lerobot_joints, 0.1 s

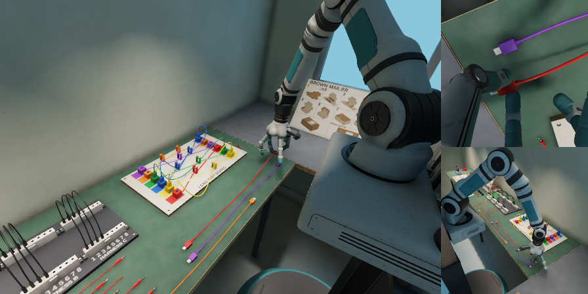R joints 49 45 111 1 27 -61, 366 -344 819, -4 5 -100, 98 19 -2, 42, tips 0 -17 147, 118 -38 124, 34 46 146, -9 10 148, -111 -36 130. Torso joints 735. Base. Camera 162 532 1367, 41 -74 -54, -85 -52 7
{"j1.pos": 48.6, "j2.pos": 44.9, "j3.pos": 111.3, "j4.pos": 1.1, "j5.pos": 27.4, "j6.pos": -60.6, "grip.pos": 27, "thumb_x.pos": 0.0, "thumb_y.pos": -16.8, "thumb_z.pos": 147.4, "index_x.pos": 117.9, "index_y.pos": -38.1, "index_z.pos": 123.9, "middle_x.pos": 33.7, "middle_y.pos": 46.2, "middle_z.pos": 146.5, "ring_x.pos": -9.4, "ring_y.pos": 9.7, "ring_z.pos": 147.6, "little_x.pos": -110.5, "little_y.pos": -35.9, "little_z.pos": 130.0, "t1.pos": 735.2, "forward.pos": 0.0, "left.pos": 0.0, "turn_left.pos": 0.0}

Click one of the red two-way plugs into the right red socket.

{"j1.pos": 48.7, "j2.pos": 44.1, "j3.pos": 111.6, "j4.pos": 1.1, "j5.pos": 28.0, "j6.pos": -60.7, "grip.pos": 17, "thumb_x.pos": 0.0, "thumb_y.pos": -12.9, "thumb_z.pos": 145.7, "index_x.pos": 119.3, "index_y.pos": -38.5, "index_z.pos": 122.7, "middle_x.pos": 33.7, "middle_y.pos": 46.4, "middle_z.pos": 146.4, "ring_x.pos": -7.8, "ring_y.pos": 4.6, "ring_z.pos": 143.7, "little_x.pos": -111.5, "little_y.pos": -36.3, "little_z.pos": 129.0, "t1.pos": 735.1, "forward.pos": 0.0, "left.pos": 0.0, "turn_left.pos": 0.0}
